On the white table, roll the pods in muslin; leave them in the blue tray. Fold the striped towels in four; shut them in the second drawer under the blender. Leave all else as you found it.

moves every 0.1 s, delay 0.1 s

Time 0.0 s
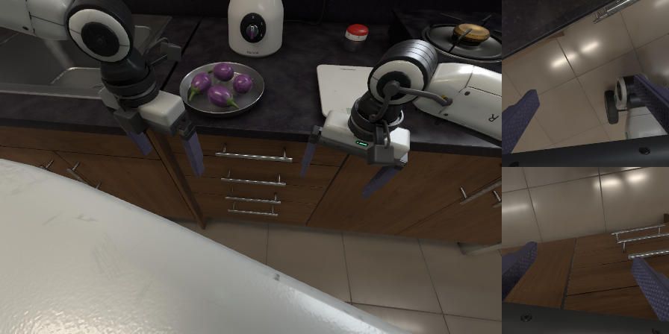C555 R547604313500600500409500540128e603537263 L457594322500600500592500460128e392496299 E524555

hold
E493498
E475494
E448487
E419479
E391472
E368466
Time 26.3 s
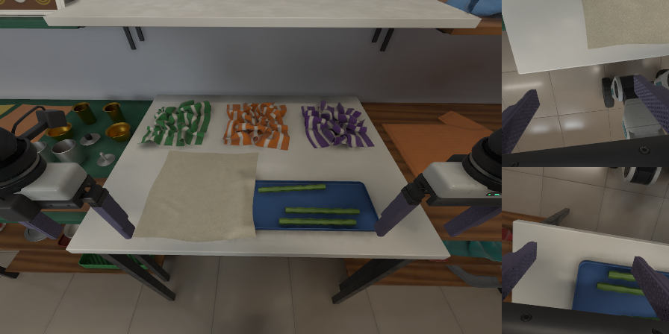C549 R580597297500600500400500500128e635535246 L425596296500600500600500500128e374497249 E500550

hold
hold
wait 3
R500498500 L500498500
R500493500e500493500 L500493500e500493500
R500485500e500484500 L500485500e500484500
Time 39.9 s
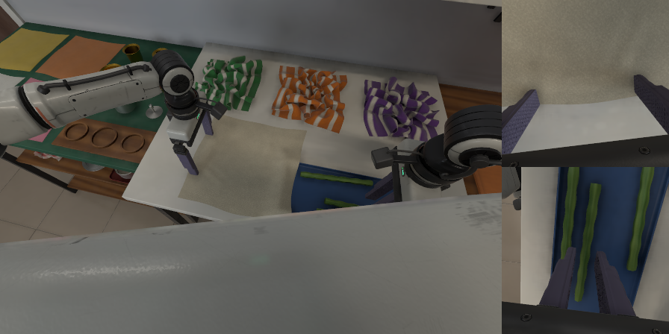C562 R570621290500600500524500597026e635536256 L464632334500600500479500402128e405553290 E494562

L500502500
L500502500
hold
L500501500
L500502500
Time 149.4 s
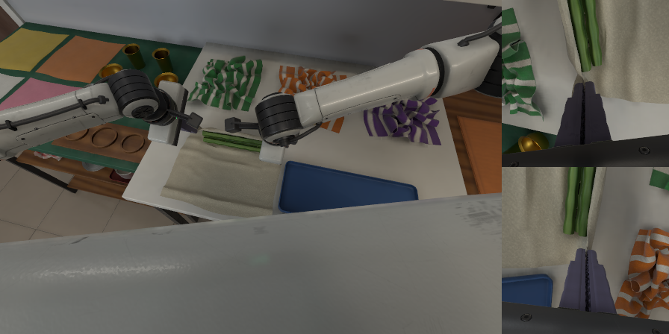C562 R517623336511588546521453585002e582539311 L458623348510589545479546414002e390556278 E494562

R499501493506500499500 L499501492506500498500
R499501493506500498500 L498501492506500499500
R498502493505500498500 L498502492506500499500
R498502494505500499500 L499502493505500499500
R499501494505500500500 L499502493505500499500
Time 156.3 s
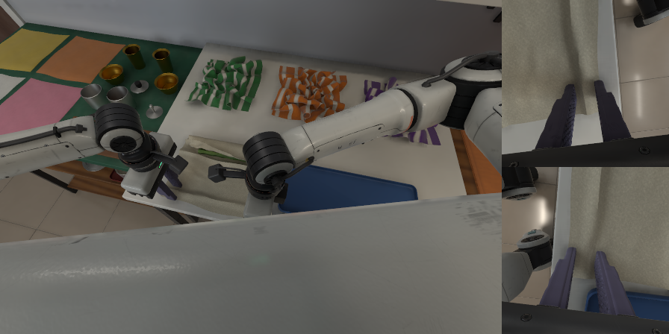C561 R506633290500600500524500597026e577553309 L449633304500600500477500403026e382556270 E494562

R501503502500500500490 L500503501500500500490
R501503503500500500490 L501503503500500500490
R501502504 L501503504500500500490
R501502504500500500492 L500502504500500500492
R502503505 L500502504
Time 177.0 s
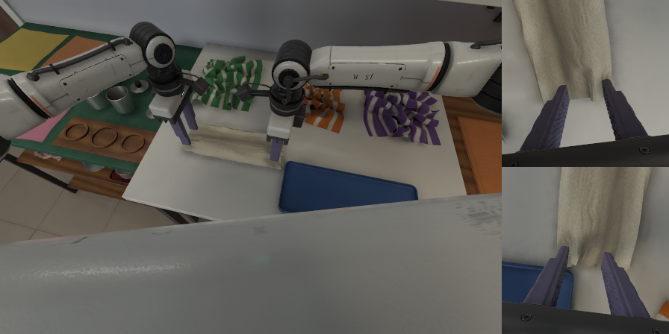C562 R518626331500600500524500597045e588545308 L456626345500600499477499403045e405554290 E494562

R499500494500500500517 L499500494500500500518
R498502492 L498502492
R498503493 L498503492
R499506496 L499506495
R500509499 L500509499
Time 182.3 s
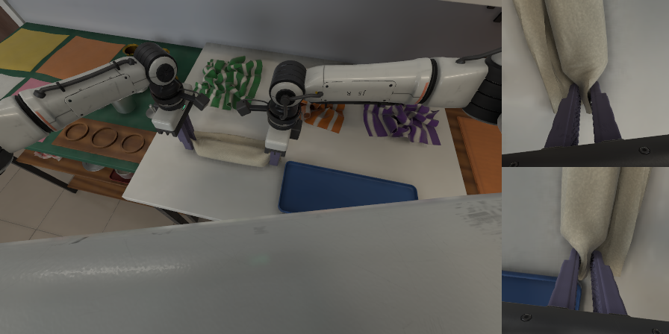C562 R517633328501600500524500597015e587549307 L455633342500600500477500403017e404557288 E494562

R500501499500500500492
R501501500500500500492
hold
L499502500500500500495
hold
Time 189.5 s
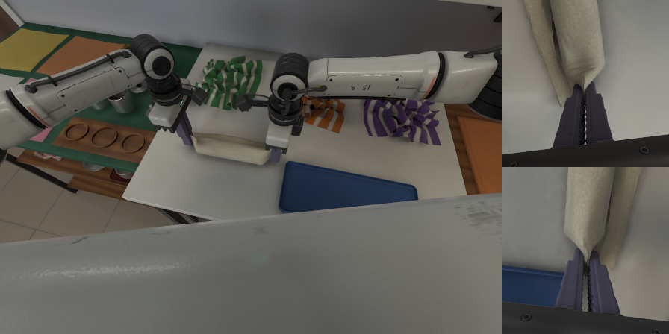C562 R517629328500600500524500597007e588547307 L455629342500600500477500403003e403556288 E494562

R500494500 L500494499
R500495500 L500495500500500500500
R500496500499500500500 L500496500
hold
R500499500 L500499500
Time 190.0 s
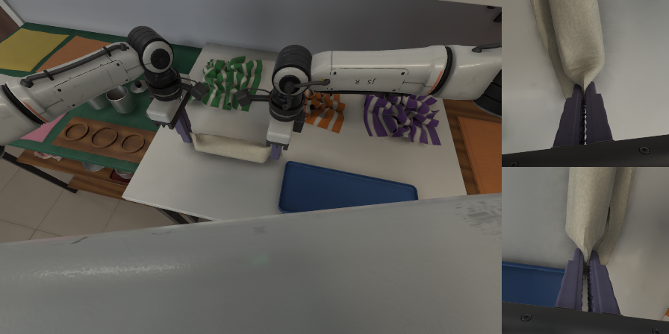C562 R517626328500600500523500597007e588545307 L455626342500600499477499403003e403555288 E494562

hold
hold
R501492498 L502492498
R502483496501500499500 L503483496
R505480494 L505480494
R509481492 L509482492
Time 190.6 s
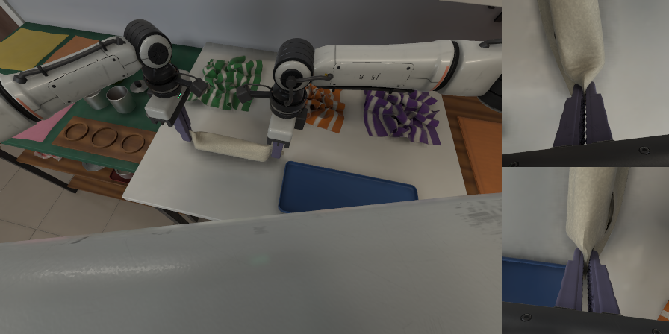C562 R517622327500600500523500597007e589543307 L456622341500600500477500403003e402553288 E494562

R516485489 L515485489500500500500
R522489485 L522489486
R527493482 L528493482
R531496481 L532496480
R534498480 L534498480
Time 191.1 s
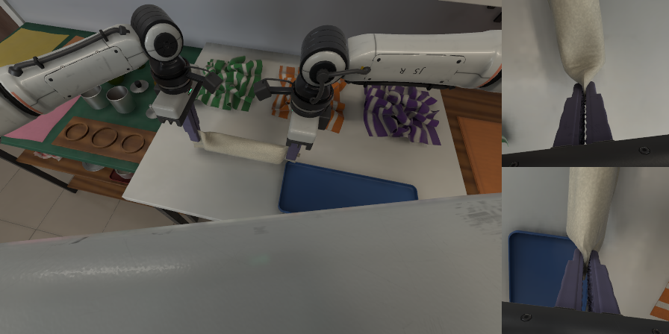C562 R527615320500600501523499597007e600540303 L466614334500600500477500403003e405552290 E494562

R535499479 L535498480
R536499479 L535498480
R536499480 L535499481e523500509
R536499481 L536499481
R536499481 L536499482
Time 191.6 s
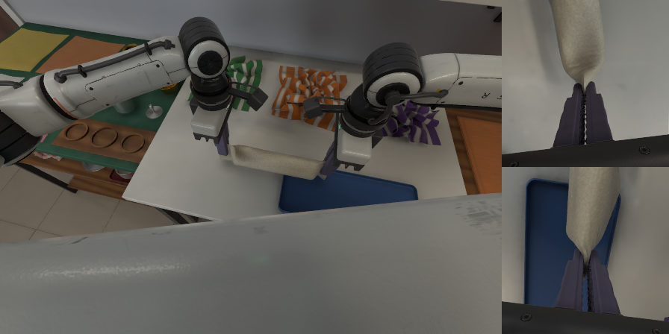C562 R547614309500600501523499597007e618538287 L485614323499600500477500403003e416553295 E494562

R535500481 L535500482
R534501482 L534501482
R533501483 L532501482
R532501482 L531501483
R530502482 L530502483
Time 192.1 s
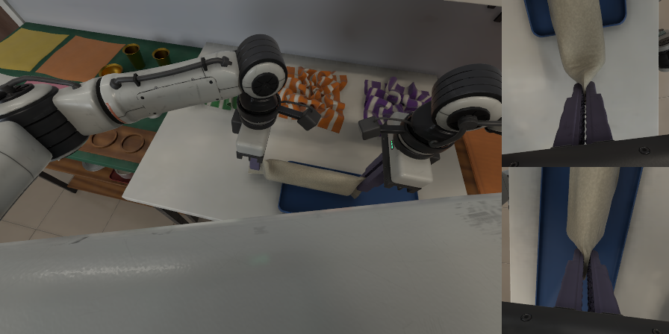C562 R566614299500600501523499597007e632535265 L504614313499600500477500403003e432555298 E494562

R529502483 L529502483
R527503484 L527503484
R525503484 L525503484
R523503485 L523503485
R521502486e501495467 L521502487
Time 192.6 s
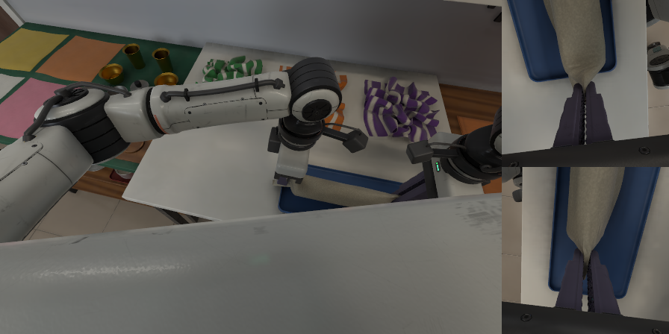C562 R582615289500600500523500597007e638530242 L520615303499600500477500403003e446557297 E494562

R519502487e499497471 L518502488
R515502490 L515502490
R509501494 L509502494
hold
hold
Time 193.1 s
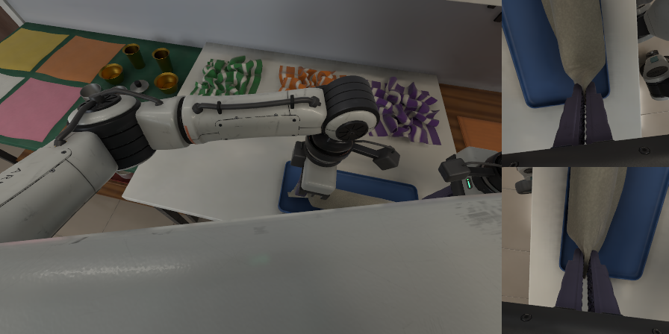C562 R591616283500600500523500597007e637528227 L529616298499600500477500403003e455558296 E494562

hold
L500499500
hold
Le499489504
Le498483506
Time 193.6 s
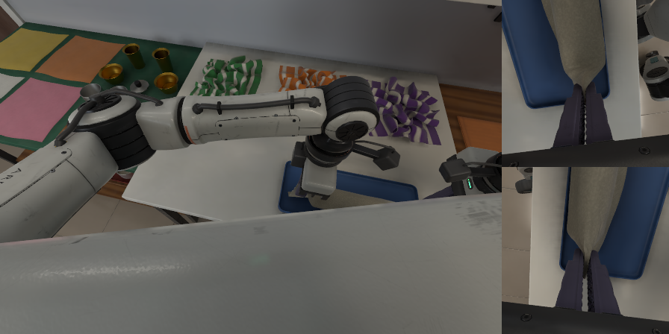C562 R591616283500600500523500597007e637528228 L529616297500600500477500403003e455558296 E494562

R500501500 Le498485505
R500503499 L500502500
R501505499500500501500 L501504499e500497501
R502506499 L502506499
R502507498 L502507499
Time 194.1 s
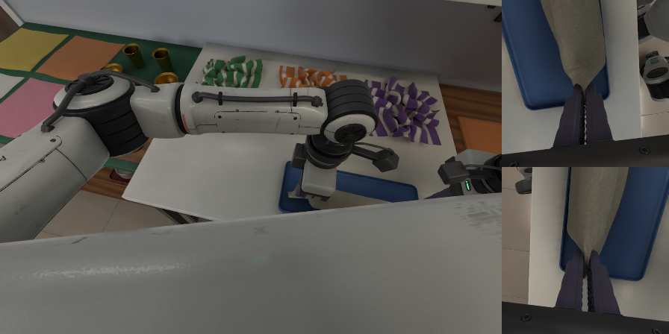C562 R591618283500600500523500597007e637528227 L529617297500600500477500403003e454552298 E494562

R502508500 L502508500
R502509502 L502509502501501499500
R502510505 L501509504
R501509507 L501509507500500500500e501508497
R501509508 L501509509e503510496
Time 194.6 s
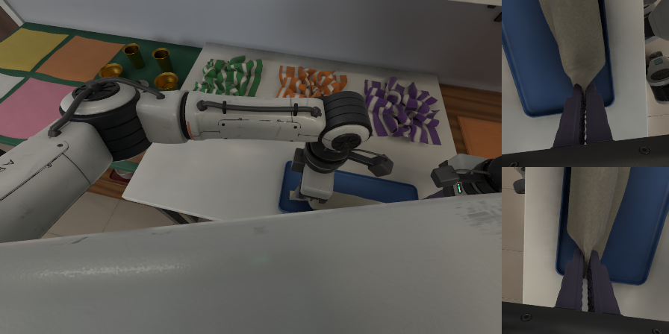C562 R592623284500600500523500597007e637528229 L530622299500600500476501403003e455553297 E494562

R502509510 L502509509e503504498
R502508510 L502508510e503501499
R502507510 L502507511
R502506510 L502507510
R502506510 L502506509
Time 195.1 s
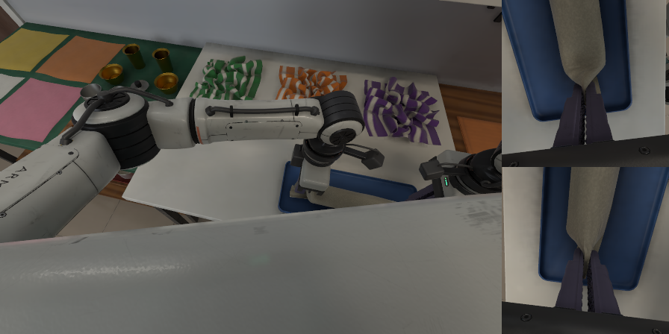C562 R593628289500600500523500597007e638530236 L531627304500600500476500403003e457556296 E494562

R502505510 L503505509
R503504509 L503505510
R502504509 L502504509
R502504508 L501503508
R501503507 L501503507
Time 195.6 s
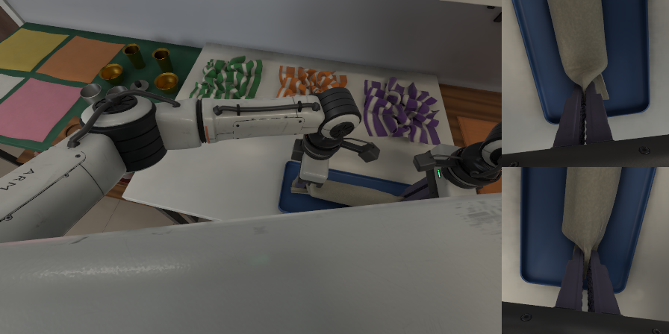C562 R594630294500600500523500597007e638531241 L533630309500600500476500403003e459557295 E494562

R501502506 L502503506
R501501504
L500500501
hold
L500500501
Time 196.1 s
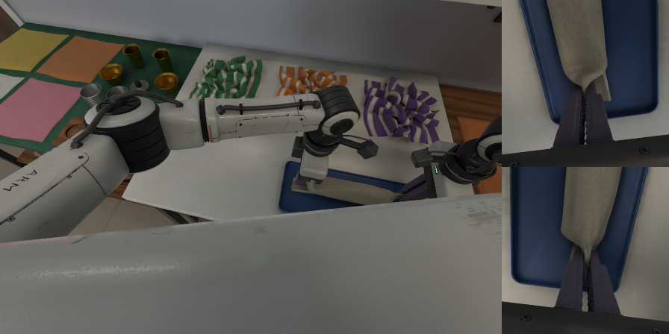C562 R595631297500600500523500597007e637532243 L533631311500600500476500403003e460557295 E494562

hold
L500500500
R500501500500500500517 L500500500500500500521
hold
hold
hold
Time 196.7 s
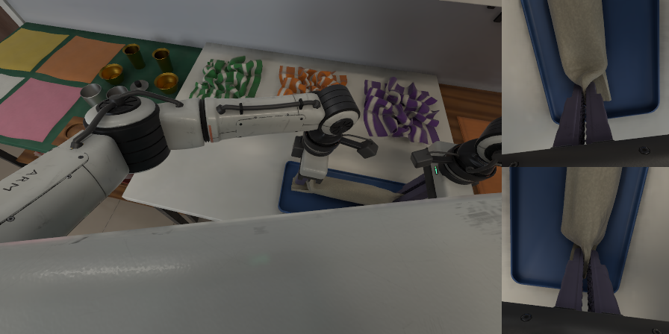C562 R595631297500600500523500597010e637532243 L533631311500600500476500403009e460557295 E494562

hold
hold
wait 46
R500499500500500500503
R500494500 L500494500
R500487500500500500504 L500487500500500500504
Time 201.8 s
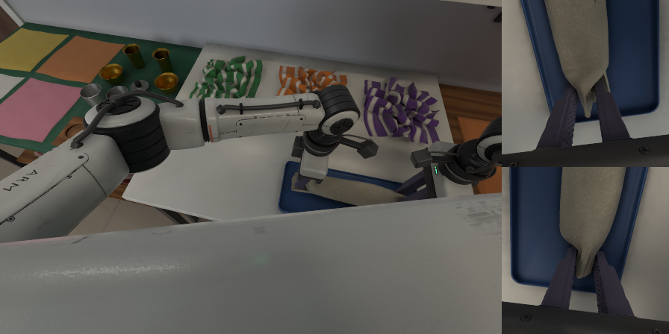C562 R595631297500600500523500597024e637532243 L533631311500600500476500403024e460557295 E494562

R500484499 L500484500
R500483500 L500483500500500500506
R500483500 L500483500
R500484500 L499484500
R500485501 L491486501
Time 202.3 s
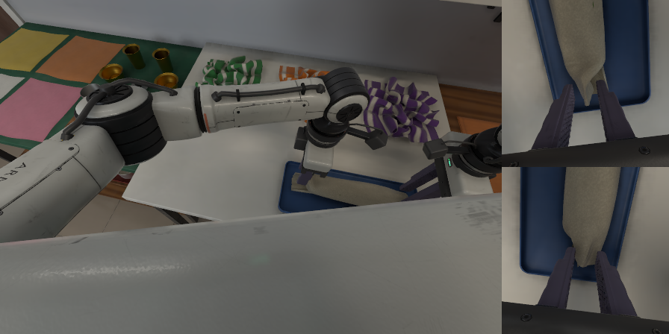C562 R595623297500600500523500597028e638530239 L533622311500600500476500403030e459553296 E494562

R501486503500500500503 L480489501
R501487504 L473491502
R500487504 L473491502
R501488503 L474491502
R501488503 L475491501e477492504
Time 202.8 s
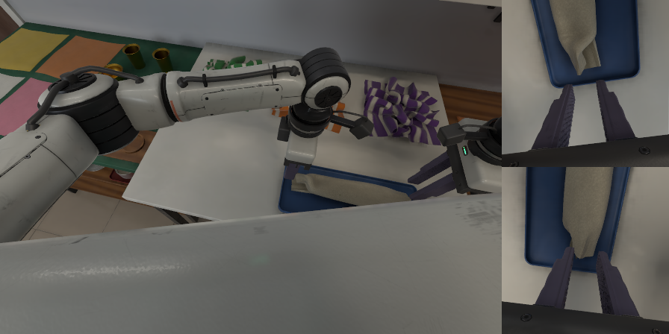C562 R595615298500600500523500597031e638530238 L523616312501600500476501403030e448552299 E494562

R501492503 L483494501e484495502
R500497501 Le494500500
hold
hold
hold
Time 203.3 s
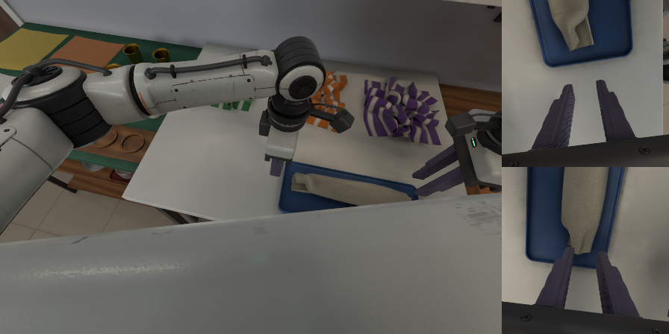C562 R595611299500600500523500597031e638530238 L516613312501600500476500403030e441550300 E494562

B506500492
L500500500 B517500475
R501501501 B528499459
B533498452
B531499456
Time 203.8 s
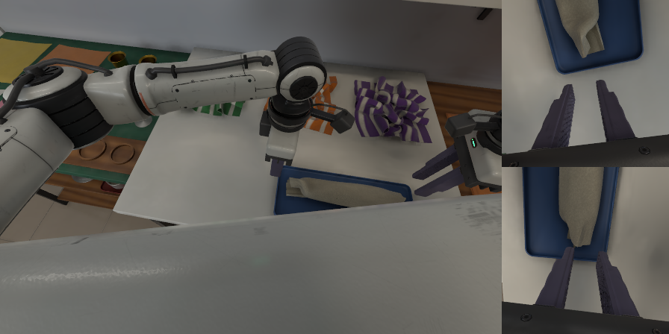C561 R595611299500600501523500597031e638530238 L516613313501600500476500403030e441550300 E494562

L501500499 B521500469
B508500488
R499499499 L499499499
L499499499
hold
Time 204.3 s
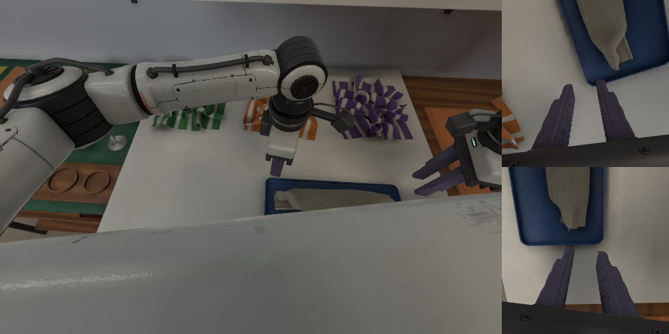C561 R595611299499600500523500597031e638530238 L516613313500600500476500403030e441550300 E494562

hold
hold
hold
E510497
E534490
E564481
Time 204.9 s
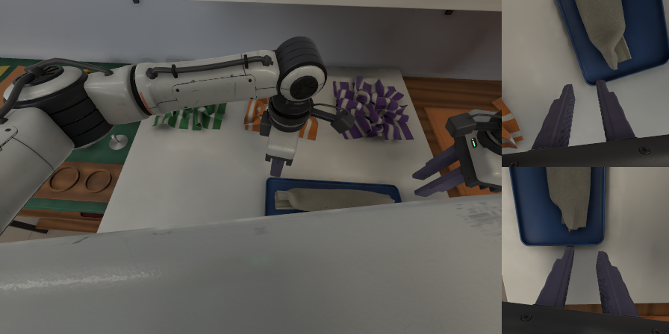C561 R596611298500600500524500597031e638530237 L516613312500600500475500403030e442550300 E495562

E582476
E580476
E557483
hold
hold
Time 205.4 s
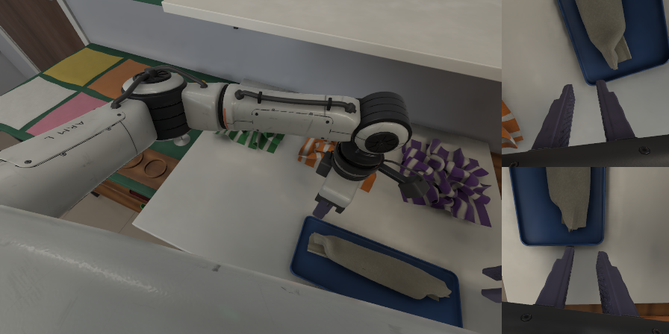C555 R612613257500600500557500582031e629531185 L543615299500600500442500418030e469552315 E516556

hold
hold
hold
hold
R493500506501499500500 L493500503501499500500
R485500512502499500500 L487500507502499500500
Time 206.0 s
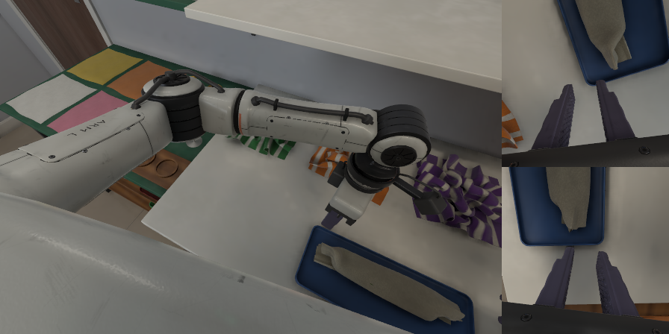C554 R613613253500600501561500579031e627532180 L545615297500600500439500421030e472552316 E518555

R480500515502499500500 L483500510502499500500
R479500517502498500500 L482500511502498500500
R478500519503497499500 L480501511503498499500
R475501521503498499500 L479501513503498500500
R473501523504498500500 L478501515503498500500
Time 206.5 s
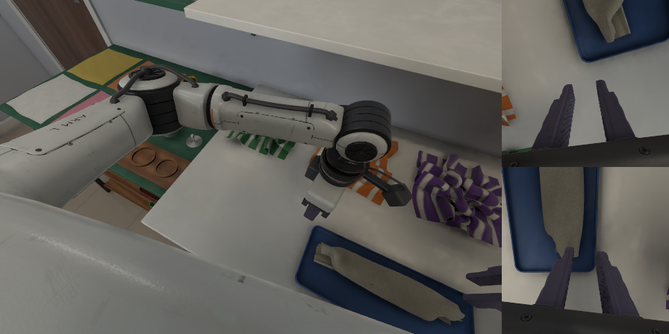C554 R601613262501600505558495582031e630533189 L535615303502600505441505419030e463552319 E518555

R472501525504497500500 L477501516503498500500
R471501527504497500500 L476501517503498500500
R470501528504497500500 L475501519504497500503
R469501529504497500500e499505544 L475501520504497500500
R468502531504497500503 L475501521504498500500
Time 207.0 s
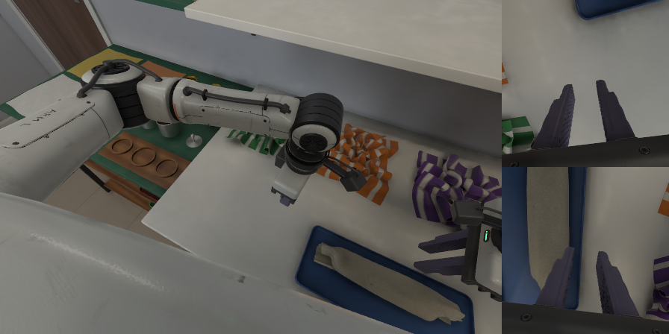C554 R585614277501599512553489584031e633538209 L522616313502599512445511417032e449552322 E518555

R468502533505497500500 L475502522504498499500
R467502533505497500500 L475502523504497499500
R466502534505496499500 L475502524504497500500
R466502535505497499500 L475502524504497500500
R467502535505498500500 L475502524505497500500e475493498
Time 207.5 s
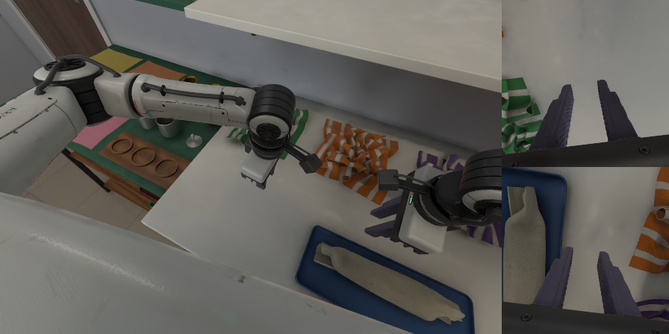C554 R566615296501598520548481586034e628542236 L508617326502598520450518415033e433550323 E518555

R468503535505499501500 L476502524505497500500
R468504536504500501500 L478502525504498500500
R469505536504500501500e474505534 L478503525504499500500
R470506536504500501500e474505530 L479504526504500501500
R471506536504500501500e474506527 L481505527503500501500
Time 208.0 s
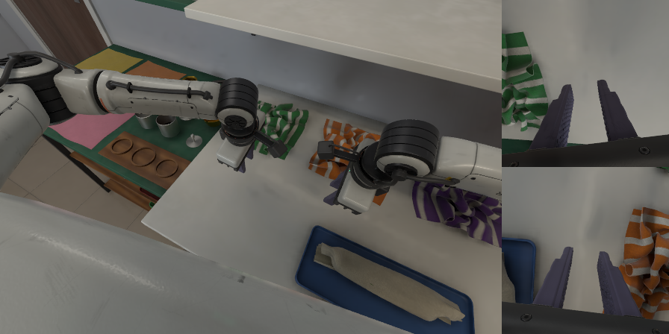C554 R548617316500596528547476585034e615546258 L495618340502596528453526416033e420548320 E518555

R473507535504500501500 L484505528503500501500
R474507534504500501500 L485505528504500501500
R475508532504500501500 L487505527504500501500
R477508531504501501500 L488506526503501501500
R479507530503501501500 L489506525503501501500
